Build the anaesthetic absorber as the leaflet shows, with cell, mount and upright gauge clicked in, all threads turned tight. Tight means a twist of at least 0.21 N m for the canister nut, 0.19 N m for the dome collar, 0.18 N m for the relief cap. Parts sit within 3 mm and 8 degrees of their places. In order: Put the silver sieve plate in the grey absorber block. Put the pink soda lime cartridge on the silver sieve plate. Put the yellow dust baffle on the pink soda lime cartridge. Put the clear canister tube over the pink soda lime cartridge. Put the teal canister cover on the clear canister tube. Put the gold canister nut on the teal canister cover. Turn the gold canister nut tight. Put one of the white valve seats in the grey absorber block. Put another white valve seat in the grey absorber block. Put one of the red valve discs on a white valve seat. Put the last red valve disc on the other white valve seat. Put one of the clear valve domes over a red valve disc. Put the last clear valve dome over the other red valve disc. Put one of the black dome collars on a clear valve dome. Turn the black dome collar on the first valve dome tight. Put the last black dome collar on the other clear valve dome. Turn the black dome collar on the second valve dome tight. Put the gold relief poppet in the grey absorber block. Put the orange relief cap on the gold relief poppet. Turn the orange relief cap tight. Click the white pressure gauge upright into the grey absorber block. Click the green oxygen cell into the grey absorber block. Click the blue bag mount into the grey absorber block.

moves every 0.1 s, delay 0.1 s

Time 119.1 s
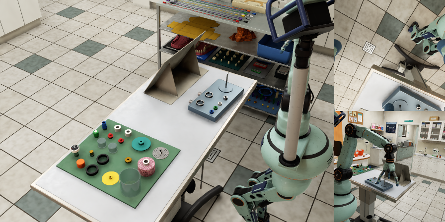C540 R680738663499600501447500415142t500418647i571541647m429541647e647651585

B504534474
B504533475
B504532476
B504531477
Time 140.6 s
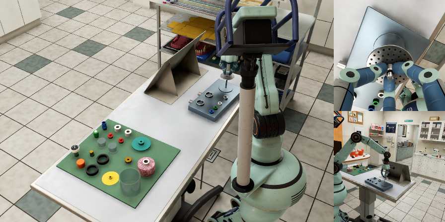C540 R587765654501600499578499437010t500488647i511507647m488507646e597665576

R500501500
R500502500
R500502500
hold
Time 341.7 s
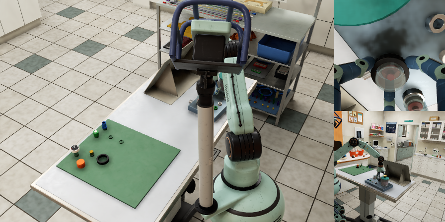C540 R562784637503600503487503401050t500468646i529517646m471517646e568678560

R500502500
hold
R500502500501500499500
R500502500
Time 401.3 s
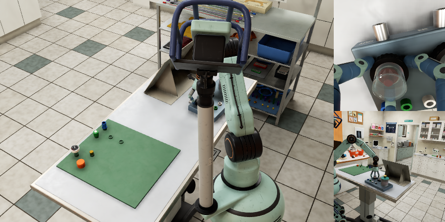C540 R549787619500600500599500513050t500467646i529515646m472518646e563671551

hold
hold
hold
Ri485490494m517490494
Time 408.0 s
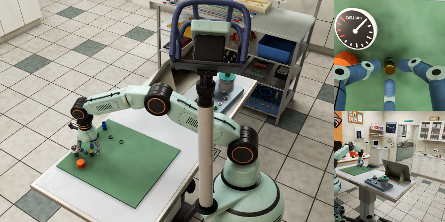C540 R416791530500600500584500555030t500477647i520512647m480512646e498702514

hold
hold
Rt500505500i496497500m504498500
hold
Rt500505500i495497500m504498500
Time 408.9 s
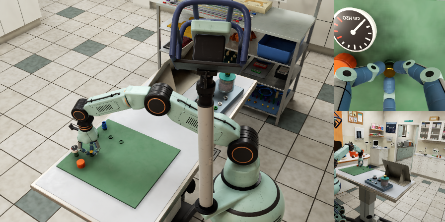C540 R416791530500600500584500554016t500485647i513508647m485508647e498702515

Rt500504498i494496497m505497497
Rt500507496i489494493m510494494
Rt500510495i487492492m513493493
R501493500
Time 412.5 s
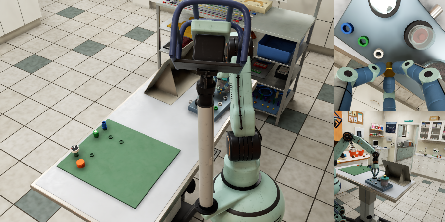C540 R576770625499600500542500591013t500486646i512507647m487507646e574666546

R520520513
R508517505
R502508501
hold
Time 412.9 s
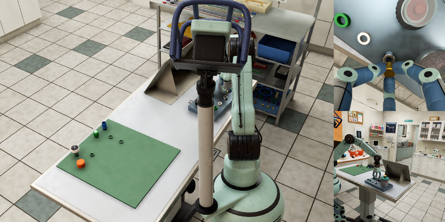C540 R584777629500600500542500591013t500486646i512507647m487508646e578671554

hold
hold
R499502500
R499504500
R499505500
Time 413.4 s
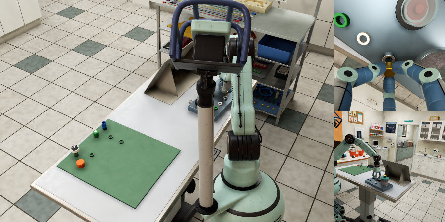C540 R584778629500600500542500591013t500486646i512507647m487508646e578671554

R500505500
R500505500
R500505500
R500505500
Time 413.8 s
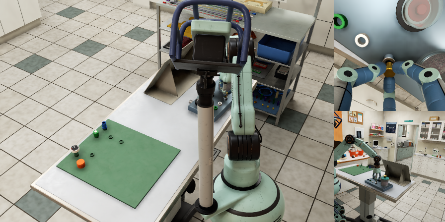C540 R584780629500600500542500591013t500486646i512507647m487508646e578672555

R500505500
R500505500
R500505500
R500505500
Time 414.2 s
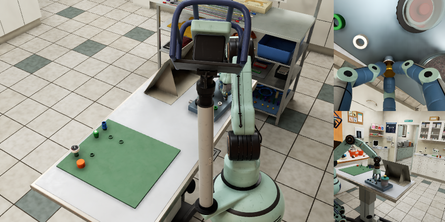C540 R584782629500600500542500591013t500486646i512507647m487507646e578673556

R500505500
R500505500
R500505500
hold
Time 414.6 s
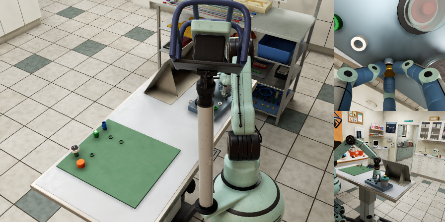C540 R584784629500600500542500591013t500486646i512507647m487507646e578673556

R500500500
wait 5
Rt500508496i490494494m510495495
Rt500503499i496497498m504498498
Rt500499500i501500500m499500500
R500498500500499500500t500497500i502501500m498501500
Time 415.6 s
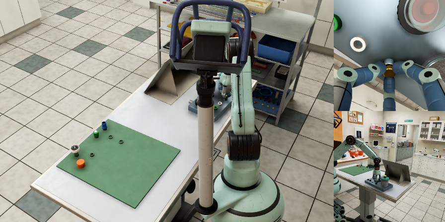C540 R584784629500600500542500591013t500486646i512507647m486508646e578674556

R500489500t500495500i504502500m496502500
R499478499500501500500t500486500i513508500m488508500
R492471495t500485500i514508500m488507500
R482472489
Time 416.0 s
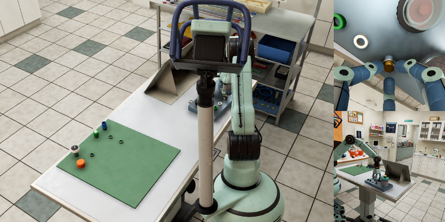C540 R584779629500600501542499591025t500479647i517510647m482510646e578672554

R468477479
R457485472i502501500
R451492468499497500500
R449497466499494500500
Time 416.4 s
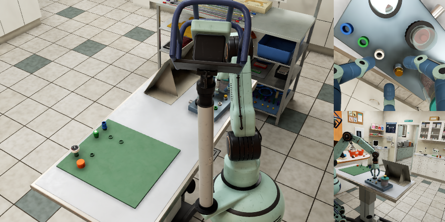C540 R571770621500600501542499591048t500468646i528516647m473515646e573664544

R447501465499493501500
R447504466500493501500
R448505466500494501500
R447505466499495501500
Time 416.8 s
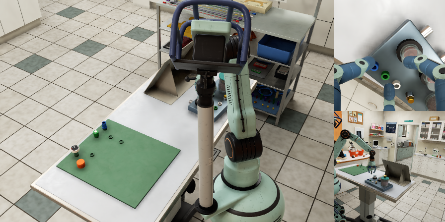C540 R548770606501600501533499594048t500468646i528516647m473516646e566660535

R448504466499495501500
R448504466499495501500
R448505466499496501500
R447505466500496500500
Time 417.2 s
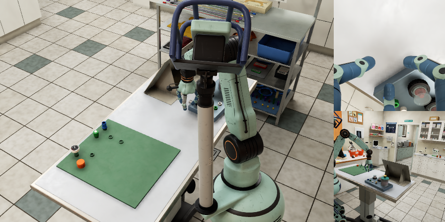C540 R526771591500600500526500597048t500468646i528516647m473516646e560658529

R447505466500496500500
R447505466499495501500
R447505466499495501500
R447505466500496501500
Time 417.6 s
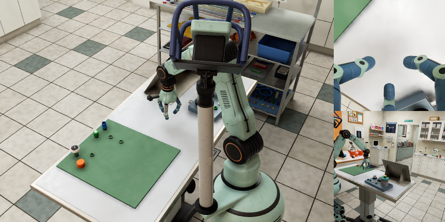C540 R503773576501600500519499598048t500468646i528516647m473516646e552659526

R447505466500496501500
R448505467499496501500
R447505467499495501500
R446505466499495501500
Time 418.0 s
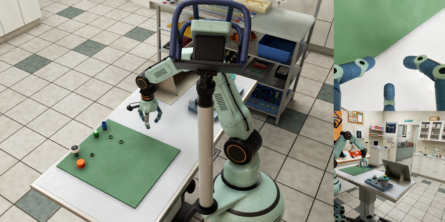C540 R480775561501600500513499599048t500468646i528516647m473516646e541663524

R447505466500496501500
R447505466500496501500
R448505466500496501500
R447505466499496501500
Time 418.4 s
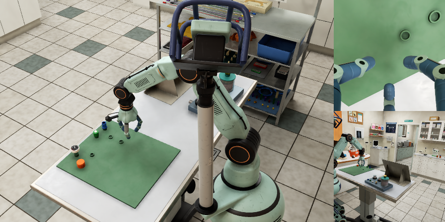C540 R457777546501600501507499600048t500468646i528516647m473516646e527670521

R447505467499496501500
R447505467500495501500
R447505466500495501500
R448505466500496501500
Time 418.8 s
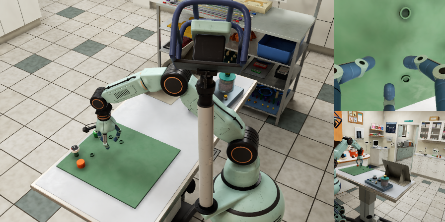C540 R435779532501600500500500600048t500468646i528516647m473516646e512682515

R451505468500496501500
R454504471500496501500
R465503479500497501500
R476503486
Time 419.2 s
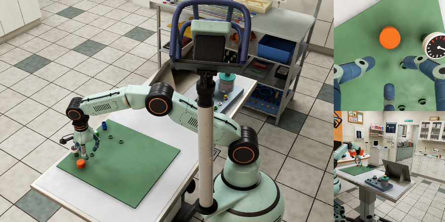C540 R413781518501600500494500600048t500468646i528516647m473516646e497700508

R488501493
hold
hold
hold
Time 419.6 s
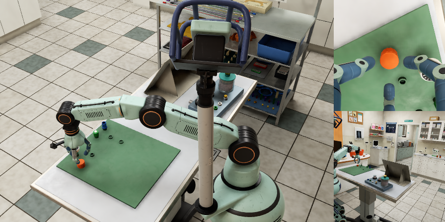C540 R407782513500600500492500600048t500468646i528516647m473516646e493710505

R500500500
R500501500
R500508500
R500515501
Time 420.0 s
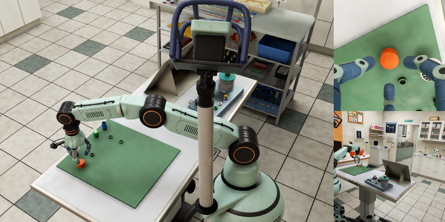C540 R407782513500600500492500600048t500468646i528516647m473516646e493709505

R500519501
R500520500
R501516500
R500511500
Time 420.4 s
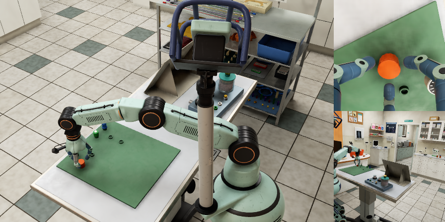C540 R407790514500600500493500600048t500468646i528516647m473516646e492712506

R500505500
R500502500
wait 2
Rt500505500i495497500m504498500
hold
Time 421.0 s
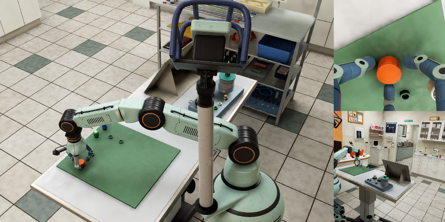C540 R407792514500600500493500600048t500468646i528516647m473516646e492713506

Rt500505500i495497500
Rt500505500i495497500m504498500
Rt500505500i495497500m504498500
Rt500505500i495497500m504498500
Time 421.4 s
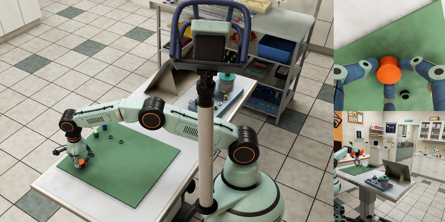C540 R407792514500600500493500600036t500474646i522512647m477513646e492713506

Rt500501500i498499499m501500500
Rt500505498i493496497m506497498
Rt500509496i487493494m511493495
Rt500512495i484491492m515491493
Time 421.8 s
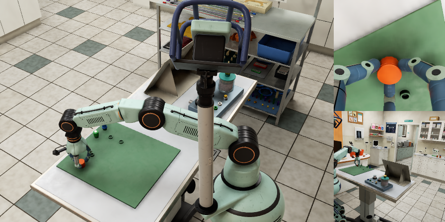C540 R407792514500600500493500600032t500476647i520512647m479513647e492712506

R500494500
R501484500
R507476503
R517475508i486491493m515493493
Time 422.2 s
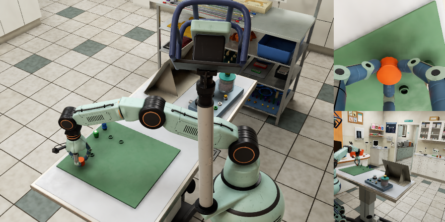C540 R407788514500600500492500600030t500477646i519511646m479511646e492711506

R530479516500499500500
R544485522500498500500
R554490527499498499500
R557494528499498499500
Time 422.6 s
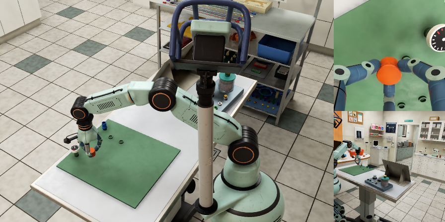C540 R422780521499600500491500600030t500477646i519511646m479512646e502692510

R557496528500498499500
R558497528500498499500
R558497528500498499500
R557497529500498499500
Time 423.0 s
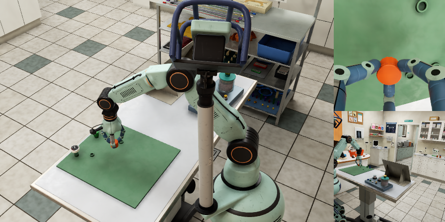C540 R447778534499600500488500599030t500477646i519511646m479512646e519674516

R556497529500498499500
R556498529500498499500
R556497530500498499500
R555497531500498499500
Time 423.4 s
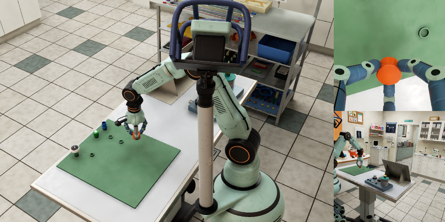C540 R471777546499600500485500599030t500477646i519511646m479512646e535664519

R554497532500498499500
R553497533500498499500
R553497534500498498500
R552497534
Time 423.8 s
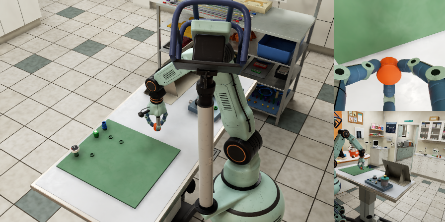C540 R495776560499600500482500598030t500477646i519511646m479512646e549658521

R551497535500498499500i487490493
R551498537
R551497538501498499500
R551497539501498499500
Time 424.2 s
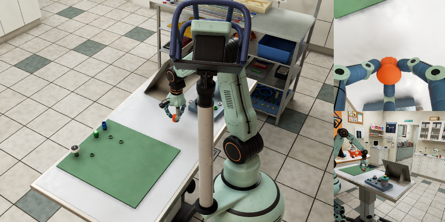C540 R518775575499600499479501598030t500477646i519510646m480512646e558656523

R550497540500498499500
R549498541500498499500
R549498541
R549497542501498499500
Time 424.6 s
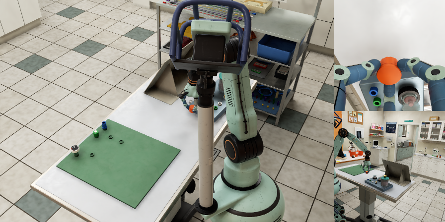C540 R539773592499600499476500597030t500477646i519510646m480512646e564657527

R549497542
R548497543500498499500
R548498543500498499500
R549498543501498499500
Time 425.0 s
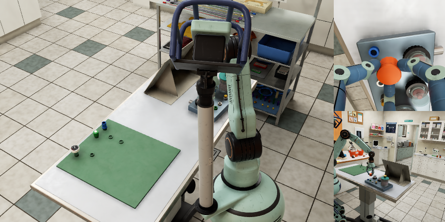C540 R560772610499600499473500596030t500477646i519510646m480512646e569660536

R546499540501498499500
R542502537500498499500
R534507530
R522512519
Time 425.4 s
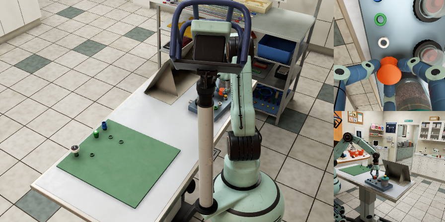C540 R580772626499600499471501596030t500477646i519510646m480512646e575667548

R511511510t500512495i486492493m513492494
hold
hold
R499500500
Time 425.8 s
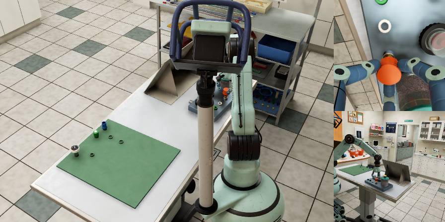C540 R584776629500600499471500596030t500477646i519511646m479511646e578671554

hold
hold
R500501500
R500502499
R500504498
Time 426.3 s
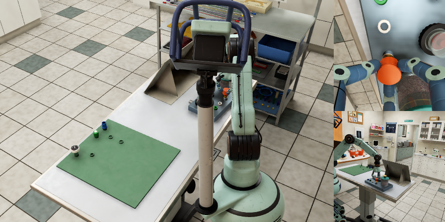C540 R584776629500600500471500596030t500477646i519511646m479511646e578671554

R500505498
R500505499
R500505500
R500505500
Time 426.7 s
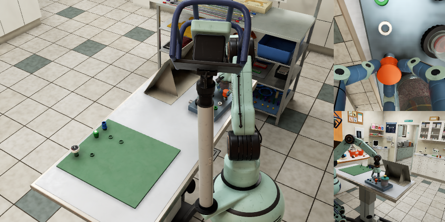C540 R584778629500600500471500596030t500477646i519511646m479511646e578671554

R500505500
R500505500
R500505500
R500505500
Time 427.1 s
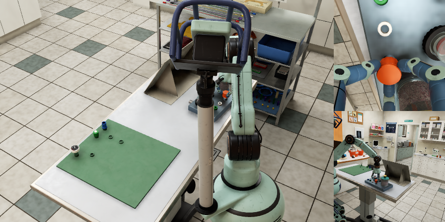C540 R584780629500600500471500596030t500477646i519511646m479511646e578672555

R500506500
R500506500
R500505500
R500504500
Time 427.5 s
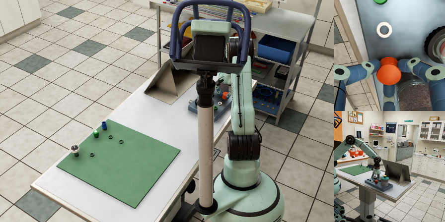C540 R584783629500600500471500596030t500477646i519511646m479511646e578673556

R500503500i487490494m514493494
R500500500
hold
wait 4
R499500500500502500500
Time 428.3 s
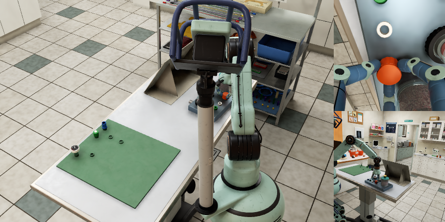C540 R584783629500600500471500596030t500477646i519511647m479511646e578673556

R499500500500516500500
R499501500501532500500
R499501501501539500500i488491493m513493494
R499500501500541500500
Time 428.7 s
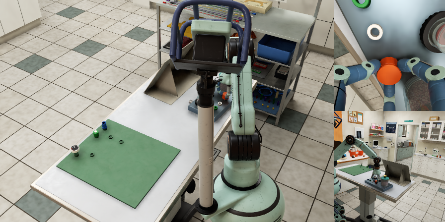C540 R584783629500600500502500600030t500477646i519510647m479512646e578673556

R499501501500541500500
R499501501500538500500
R499500501500523500500
R499500501500509500500
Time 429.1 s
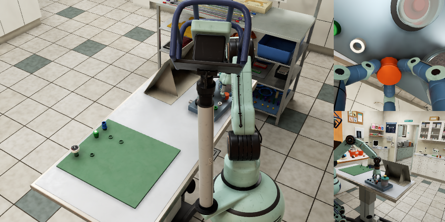C540 R584783629500600500554500584030t500477646i519510646m479512646e578673556

Rt500511495i488492494
hold
Rt500508497i491494496m509494496
R500500500t500503499i497498499m503498499
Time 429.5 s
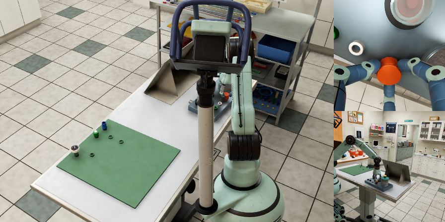C540 R584783629500600500557500582030t500477646i519511646m479512646e578673556

R500501500501497500500t500499500i501500500m499501500
R500501500504485503500t500497500i503501500m498502500
R501502499508472506500t500497500m498502500
R502502499509466507500m499501500
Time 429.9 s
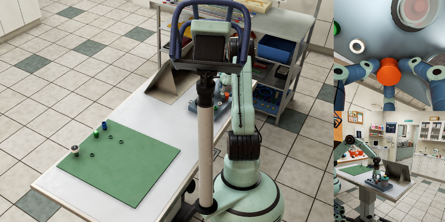C540 R584783629497600504544498590035t500475646i521512646m477513646e578672555

R502502499508465508500i502501500
R502501500507465510500t500499500i502502500
R502502500505466510500t500499500
R502501501503465509500t500499500
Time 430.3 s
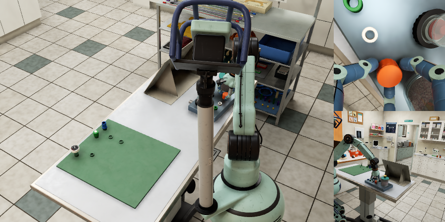C540 R584784629480598510495489599038t500473646i523513646m476514646e582671554

R501501501502467508500
R501501501501480505500
R500501500500493502500
hold
